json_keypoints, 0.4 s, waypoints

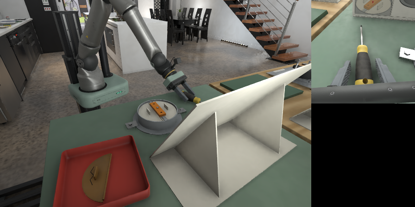R 594 219 19, 81 10 -58, 12 -99 0, 52. Base. Camera 981 -338 388, -63 57 -52, 68 74 -1
{"arm": {"points": [496.9, 207.8, 88.5, 590.1, 255.2, 19.5, 598.4, 183.6, 19.2]}, "base": [0.0, 0.0, 0.000]}

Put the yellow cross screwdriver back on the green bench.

{"arm": {"points": [469.5, 205.4, 160.2, 561.4, 267.4, 91.6, 572.8, 166.0, 91.1]}, "base": [0.0, 0.1, 0.000]}
